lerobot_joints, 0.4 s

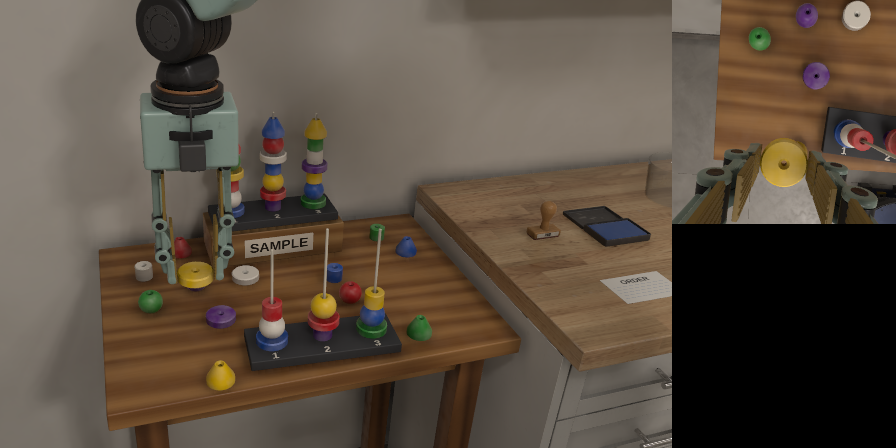R joints -46 48 86 0 44 50, 647 638 201, 1 1 -100, -7 -100 -2, 52. Torso joints 253. Base. Camera -197 729 720, 83 -30 -47, -31 -95 5
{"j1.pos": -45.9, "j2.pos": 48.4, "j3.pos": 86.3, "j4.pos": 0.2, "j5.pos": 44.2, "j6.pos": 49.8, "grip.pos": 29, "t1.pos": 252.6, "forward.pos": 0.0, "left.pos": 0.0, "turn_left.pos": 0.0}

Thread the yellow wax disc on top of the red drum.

{"j1.pos": -41.1, "j2.pos": 43.1, "j3.pos": 93.0, "j4.pos": -0.2, "j5.pos": 43.9, "j6.pos": 45.3, "grip.pos": 25, "t1.pos": 252.5, "forward.pos": 0.0, "left.pos": 0.0, "turn_left.pos": 0.0}
